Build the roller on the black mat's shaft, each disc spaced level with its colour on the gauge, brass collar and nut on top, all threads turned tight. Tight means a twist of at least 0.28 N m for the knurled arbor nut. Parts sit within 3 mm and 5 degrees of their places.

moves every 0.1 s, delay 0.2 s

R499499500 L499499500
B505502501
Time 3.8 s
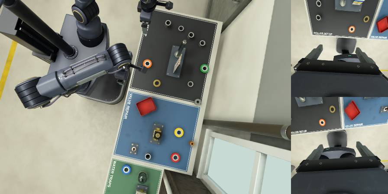C585 R474719300500600500476500403110e403660268 L500723363500600500475500403110e435661408

B516507505
B528511508
B531512508
B523509506
hold
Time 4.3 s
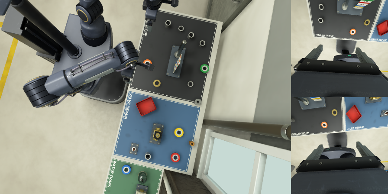C585 R484719303500600500477500403110e411660269 L508723366500600500477500403110e441661410

hold
hold
hold
hold
hold
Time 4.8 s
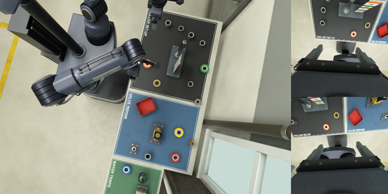C585 R487719304500600500478500402110e417660270 L511722368500600500478500403110e446661411

hold
hold
hold
R499500500
R499501500 L499501500
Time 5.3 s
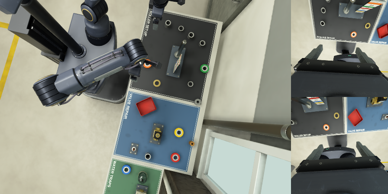C585 R488719304500600500478500402110e418660270 L512723368500600500478500403110e447661411

R499506500e500507500 L499506500e500507500
R499514500e500516500 L499514500e500516500
R499522500e500521500 L499522500e500521500
R499525500e500521500 L499525500e500521500
R498524500e500521500 L499524500e500521500
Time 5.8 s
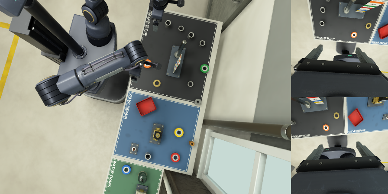C585 R488724304500600500478500402110e418664270 L512728368500600500478500403110e447665411

R498521500e500521500 L499521500e500521500
R499518500e500521500 L498518500e500521500
R499513500e501520500 L498513500e500520500
hold
hold
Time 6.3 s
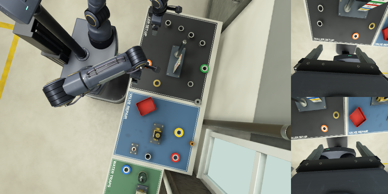C585 R488736304500600500478500402110e418675270 L512740368500600500478500403110e447676411

L499499500
hold
hold
R499500500 L505505501500501498500
L514511501499502496500
L526520502498503492500
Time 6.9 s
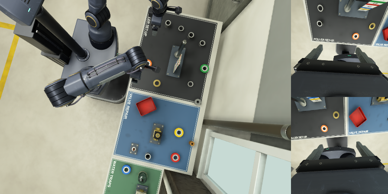C585 R488736304500600500478500402110e418678270 L512740368500600500478500403110e447679411

L535527502497503489460
L541531502496504487460
L544532503496505487460
L544532503496505487500
L544533503495505486500
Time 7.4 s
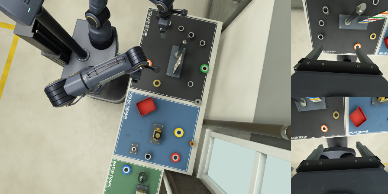C585 R488737304500600500478500402110e418678270 L528752369515599496472500404110e452679409

L544533502495505486461
L544532502495505486500
L544531502495505486500
L544531502494505487500
L544531502494505487500
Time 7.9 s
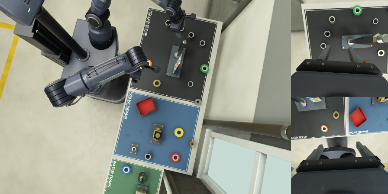C585 R488737304500600500478500402110e418678270 L552770370537592485463500407056e464684407

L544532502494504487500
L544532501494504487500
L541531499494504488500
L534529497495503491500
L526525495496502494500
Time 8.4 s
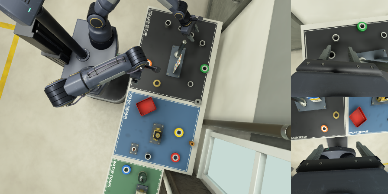C585 R488737304500600500478500402110e418678270 L576788371555579472455500411056e483697411

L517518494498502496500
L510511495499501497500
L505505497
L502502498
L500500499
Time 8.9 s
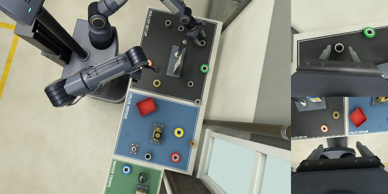C585 R488737304500600500478500402110e417678270 L589800370561571466451500413056e495712415

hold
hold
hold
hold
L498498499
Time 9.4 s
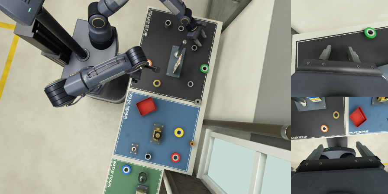C585 R488737304500600500478500402110e417678270 L590801369562571466451500413056e496713415

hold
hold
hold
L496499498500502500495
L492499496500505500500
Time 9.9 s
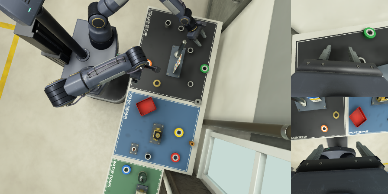C585 R488737304500600500478500402110e418678270 L590801369562571466451500413056e496713415

L487499492500510500500
L482499489500514500500
L479499487500517500500
L477499486500518500500
L477499486500518500500
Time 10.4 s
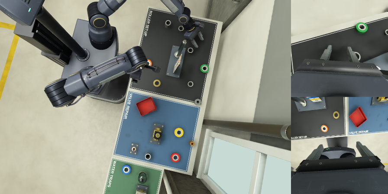C585 R488737304500600500478500402110e417678270 L584801365555571456437500422051e494715422

L478499487500517500500
L480500488499515500500
L484501489499513500500
L491507489500509500500
L498512490500504500500
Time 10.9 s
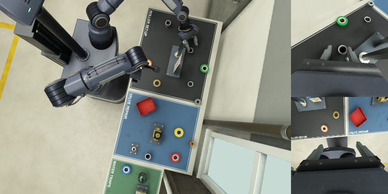C585 R488737304500600500478500402110e418678270 L573801358539571441416500445051e493723432

L500512492
L500509496500500500478
L500505498
hold
L499500500
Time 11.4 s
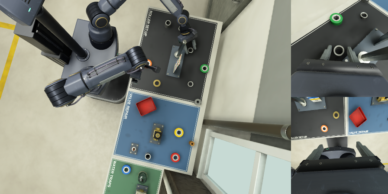C585 R488737304500600500478500402110e418678270 L572806354535571439413500450051e496728432

hold
hold
hold
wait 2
R503504495500502498500 L497494503
R509509488499505497500 L495486507500498500500
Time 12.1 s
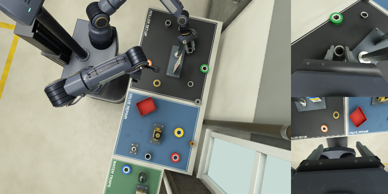C585 R488737304500600500478500402110e418678270 L572807354535571439413500450035e496729432

R517517479498509494500 L493472512500496499500
R523524471497512491468 L491462516500495499500
R527527466496513490500 L491454515500495500500
R529527465496514490500 L493451511500494501500
R530529463495515490500 L495449505500494500500
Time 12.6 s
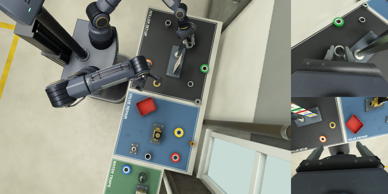C585 R497745294510599496464500407110e418678269 L569794360540571441417501445035e489719435

R529529463494515490500 L497449499500494500500
R529528463494514490500 L500449495500494500500
R529527464494514491500 L502449492500494500500
R528529463493515491500 L503448490500494500500
R528528463492514491500 L502450489500494500500
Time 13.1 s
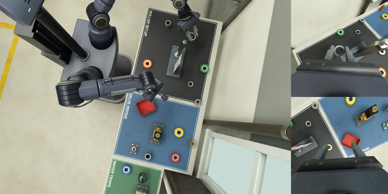C585 R514761274524595482440500420078e426679270 L568766361546571446424500435035e477702430

R528527463491514492500 L498452488500494500500
R529528462491515492500 L492455486500494500500
R527527463491515493500 L481469485500495500500
R527527463491515493500 L471482484500495500500
R528527463490515493500 L468495485
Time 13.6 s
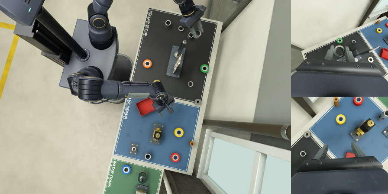C585 R530777254529587461420500440078e443684275 L566741354551571452432500427035e469691421

R527527463490514494500 L471504489500498500500
R527529463490514495500 L478507493500499500500
R524529464490513496500 L485505495
R517526469492510497500 L492503498
R512523475495506498500 L496500499
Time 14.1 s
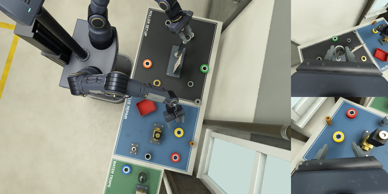C585 R544791236524577441408500462078e467700282 L553740348554571454435500424035e457684418

R507517483497503498500
R503511490
R501505495499501499500
R499502497
R499501499
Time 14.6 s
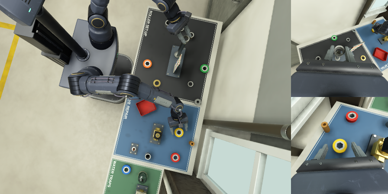C585 R550803224520571432404500472078e478714283 L551741348554571454435500424035e456684418

hold
hold
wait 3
R498498500
hold
hold
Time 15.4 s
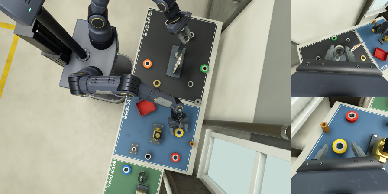C585 R550803223520570432404500473078e478715283 L551741348554571454435500424035e456684418

hold
L499505499
R499499500 L499511499500500499500
L500515499
L499517500
L499521500
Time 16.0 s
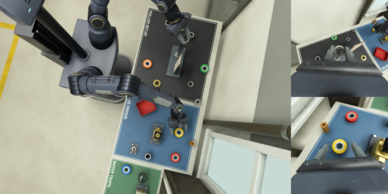C585 R550803223520570432404500473078e478715283 L551743348554571454435500424035e457684418

L499525500e512506502
L499533500
L499542500
L499545500
L498543500
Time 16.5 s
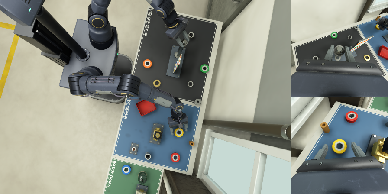C585 R550803223520570432404500473078e478715283 L552757348554571454435501424035e462686419

L498545500
L499545500
L499544500
R499500500 L498541500
R500504497 L498535501
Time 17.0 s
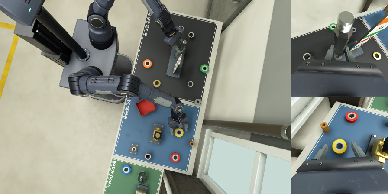C585 R550803223520570432404500473078e478715283 L552782347554570454435500424035e474691413

R501508495501500501500 L499528500
R501511494 L499518500
R501512495 L499510500
R500510496 L499505500
R500506497 L499502500
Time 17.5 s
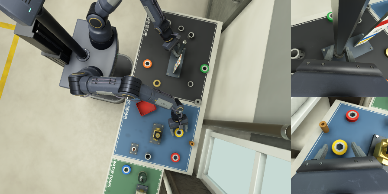C585 R551806222519571432404500473078e480717281 L552800347554570454435501424035e484696404

hold
hold
R499500500500500500473 L499500500500500500516
hold
hold
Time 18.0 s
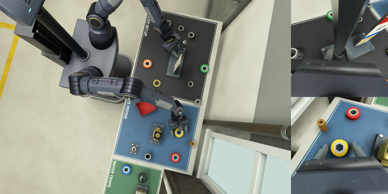C585 R551810220519571432404500473078e481720281 L552802347554570454435501424035e484696404

L499500500
hold
hold
hold
hold
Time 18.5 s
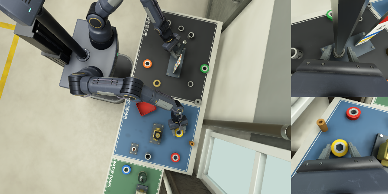C585 R551810220519571432404499473057e481720280 L551802347554570454435500424051e485697404

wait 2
R498492505500498499500 L494498505
R497483511500495499500 L487496511
R496469520500491499500 L479493520
R495460527500487500500 L476491528
R496456533500485500500 L488488534500499500500
R498458536500485500500 L503487536500499501500
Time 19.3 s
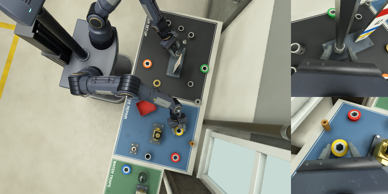C585 R550803225525571434406501465057e477713283 L547801352554570454435501424051e481694408

R500466533500488500500 L512488534500499501500
R500474530500490500500 L515488531500498500500
R500477529500490500500e482485500 L516488529
R501473534500488500500 L519486532500498500500
R502468542500486500500 L523483539
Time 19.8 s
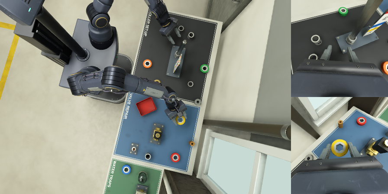C585 R549783243540571442418500443057e463696287 L547794370555571455437500423051e471699432

R502466546500486500500 L521483536500498499500
R502467546500485500500 L517486530
R502466546500485500500 L512489520500499500500
R502466547500485500500 L508493514
R502466548500485500500 L504496507
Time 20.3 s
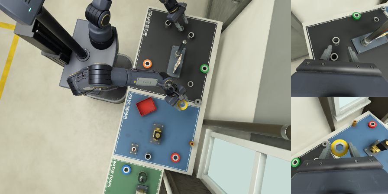C585 R551767265554571454435500424057e451687288 L558787389556571457439501421051e464713451

R501466547500485500500 L501498503500499499500
R501466547501485500500 L499498500
R501466546501485500500
R501468550500485500500
R501474551500486499500
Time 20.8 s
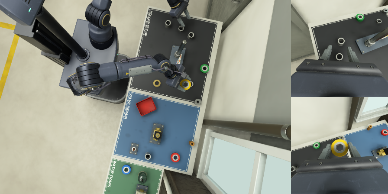C585 R552749292564571471459500409057e442682287 L561785393557571458440500420051e464715453

R500483554500487499500
R499491555500489500500
R499500557500491500500
R499508556500493500500
R498512548501495499500
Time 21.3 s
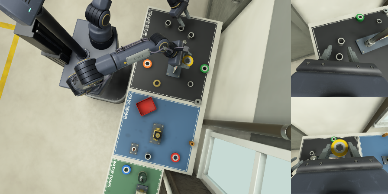C585 R552737321570571488483500401057e443682291 L561785393557571458440500420051e464715453

R498513542501496499500 L499499499
R498510529
R499507519500498500500
R499503510
R498501504
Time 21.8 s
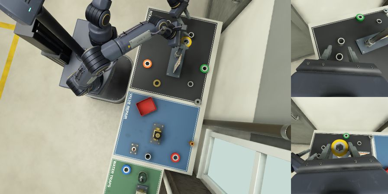C585 R552743346571571494492500400057e448686304 L561785393557571458440500420051e464715453

R498499501
hold
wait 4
R498499498
hold
hold
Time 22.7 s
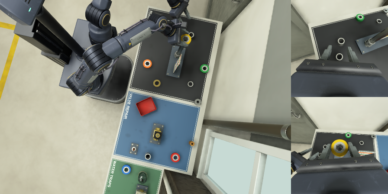C585 R552744349570571495493500400057e448687306 L561785393557571458440500420051e464715453

hold
R499505499
R499511499
R499516499
R499518499
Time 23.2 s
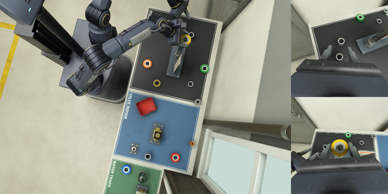C585 R552746349570571495493500400057e448687306 L561785393557571458440500420051e464715453

R499523499e507504503
R499529499
R498539498
R498543498
R499546498
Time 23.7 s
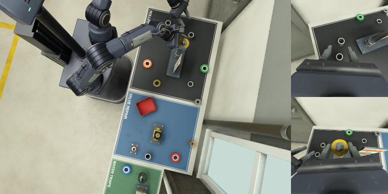C585 R552759349571571496494501400057e451688308 L561785393557571458440500420051e464714453

R499547498
R498547498
R498545498
R498538498
R498530498
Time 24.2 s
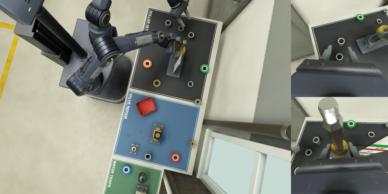C585 R552785349571571496494501400057e455695318 L561785393557571458440500420051e464714453

R499521498
R498513498
R498506498
R499503498499500500515
hold
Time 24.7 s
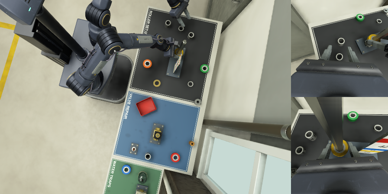C585 R552798349571571496493501400057e457702328 L561785393557571458440500420051e464714453

hold
hold
hold
hold
hold
